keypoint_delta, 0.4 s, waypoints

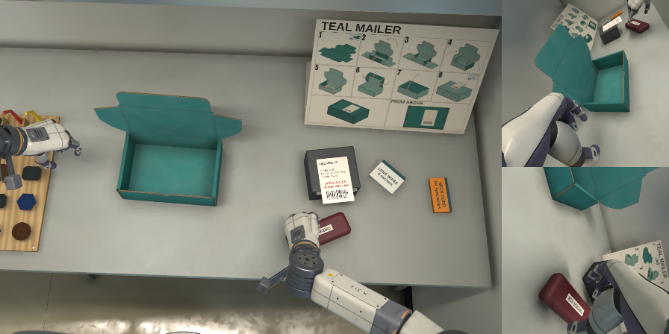R 138 1313 310, 42 89 17, -38 0 93, 48, tips 15 3 125, 16 90 125, 6 43 74, -10 40 66, -22 39 60. L -419 1198 458, 1 100 -1, -87 0 -50, 29, tips 15 -17 124, 15 -77 125, 6 -44 74, -10 -40 66, -22 -39 59. Base. Camera 2201, 0 94 34, 100 0 0

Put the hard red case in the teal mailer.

R526551512502498499502499499t500500500i500500500m500500500r500500500l500501500 L500500500496500498504500502t500500500i500500500m500500500r500500500l501500499
